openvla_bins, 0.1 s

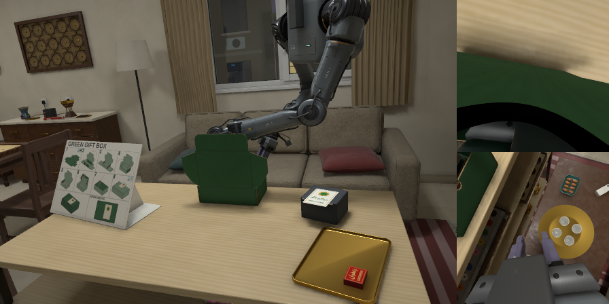R 143 46 1517, -40 91 14, -25 -25 94, 36. L -36 143 1286, 3 100 9, -94 0 34, 75. Base. Camera 545, -10 -95 -29

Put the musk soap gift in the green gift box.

128 128 128 128 128 128 97 129 134 130 128 128 128 192 128 128 128
